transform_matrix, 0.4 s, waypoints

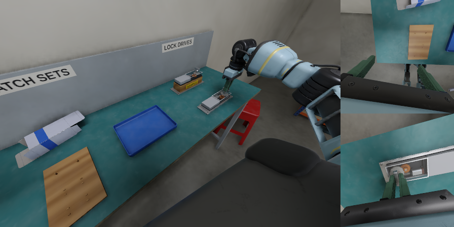R 549 -582 65, 1 0 -100, -19 98 0, 11. L 402 339 274, 0 0 -100, 0 -100 0, 110. Base. Head -28 46. Camera 204 -37 431, 62 -32 -72, -46 -89 0
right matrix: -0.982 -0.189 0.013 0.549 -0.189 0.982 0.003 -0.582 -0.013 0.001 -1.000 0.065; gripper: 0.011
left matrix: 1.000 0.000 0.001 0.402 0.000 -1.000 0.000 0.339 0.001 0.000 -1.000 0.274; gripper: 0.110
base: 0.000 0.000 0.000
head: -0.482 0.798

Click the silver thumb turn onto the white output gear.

right matrix: -0.982 -0.190 0.009 0.549 -0.190 0.982 0.003 -0.582 -0.010 0.002 -1.000 0.039; gripper: 0.000
left matrix: 1.000 0.000 0.000 0.403 0.000 -1.000 0.000 0.338 0.000 0.000 -1.000 0.274
